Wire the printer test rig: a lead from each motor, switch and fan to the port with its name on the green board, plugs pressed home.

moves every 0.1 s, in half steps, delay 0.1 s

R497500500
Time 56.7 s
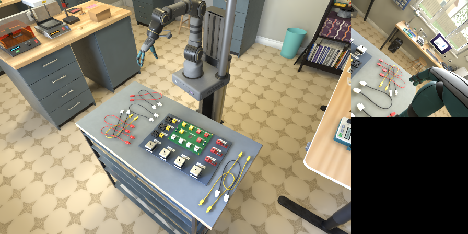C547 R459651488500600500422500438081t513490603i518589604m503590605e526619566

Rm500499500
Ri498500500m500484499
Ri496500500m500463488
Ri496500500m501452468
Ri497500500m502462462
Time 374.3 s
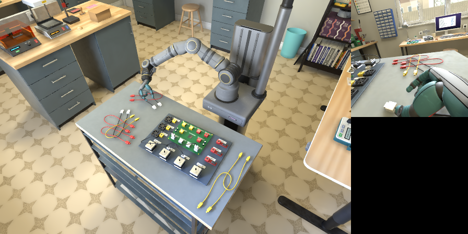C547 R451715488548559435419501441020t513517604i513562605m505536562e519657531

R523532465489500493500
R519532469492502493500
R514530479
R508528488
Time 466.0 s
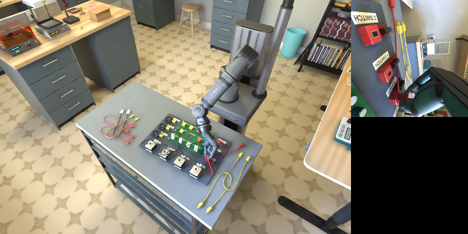C547 R528718384468579448576488436002t513529604i513549605m505538552e572633456

R498500501
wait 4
Rt504515495i503485494
Rt500499500i500499500
Ri500501500
Rt500499500i499501500
R499500498t501498500i500502500
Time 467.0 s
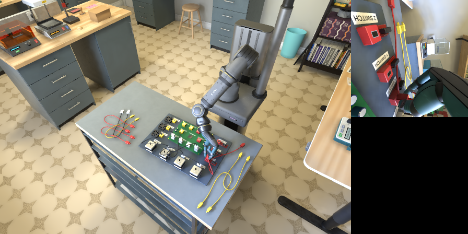C547 R528718384469579448576488436005t513527604i513552606m505538552e572633456

Rt501498500
Rt501491500i500508499m500499504
Rt500490500i499509499
Rt499492500m500499507
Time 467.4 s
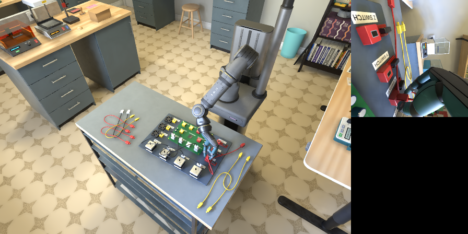C547 R528718384469579448576488436011t513522604i513556605m505537554e572633456

Rm500499506
Rt500499500m500500505
Rm500500503
R498500501
R500502503
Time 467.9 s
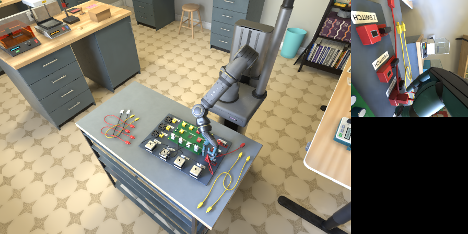C547 R528718384469579448576488436020t513517604i512562605m505536561e572633456

R502498506
R506486511
R511466520
R518444532
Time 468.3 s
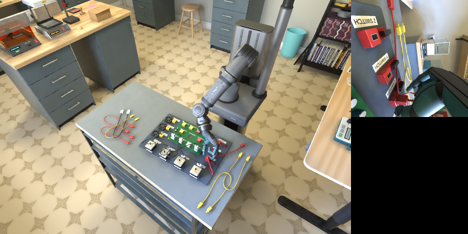C547 R529717385469579448576488436020t513517604i512562605m505536562e572632457

R524430540503500498500
R528424539509498495500
R531430526518494491500
R530438509526492487500
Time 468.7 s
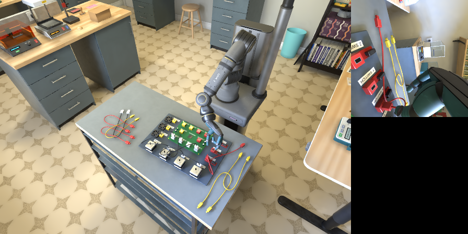C547 R533705392470581450576488436020t513517604i512562605m505536562e571624472

R529452495534492485500
R533466487539492484500
R537482486542490485500e532520447
R544496485543490486500
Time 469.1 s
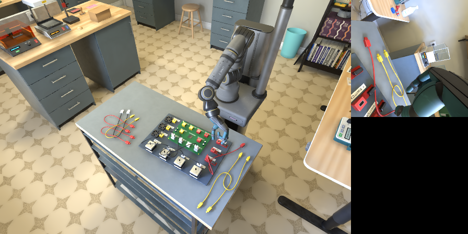C547 R540697392480592466579494438020t513517604i512562605m505536562e571622478

R555512482544490491500
R565528479542490495500
R565538479536490500500
R556538483525492503500
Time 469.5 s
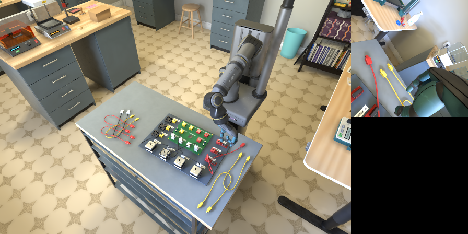C547 R551701389486599493583508444020t513517604i512562605m505536562e579628464

R540526489517494505500
R521514494
R506504498
hold
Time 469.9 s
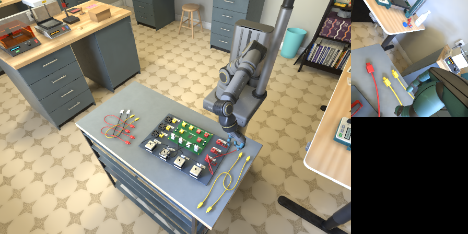C547 R557705388484599500584514447020t513517604i512562605m505536562e582631461

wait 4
R496498501
hold
hold
R498500501
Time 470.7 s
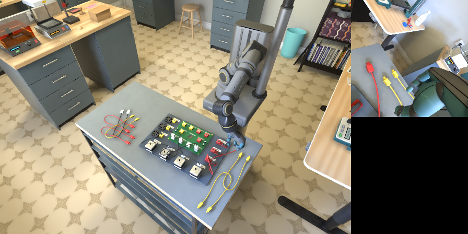C547 R556704388484599500584514447020t513517604i512562605m505536562e582631461

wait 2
R498500501505504496500t500502500i501499500
R500500503508506491500t500510499i501491499m500500499
R501500504516510485500t500502500i501498500m500500501
R502500506522514480500t501511498i501490498m500500499
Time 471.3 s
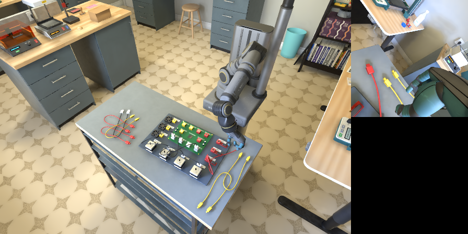C547 R557705388487599503583513446013t513521604i513558605m505536561e581631460

R503502507527518476500t500497501i500503501m500500501
R502502509527518473500i499503501
R502502509527518470500t499494501
R502502509526518469500
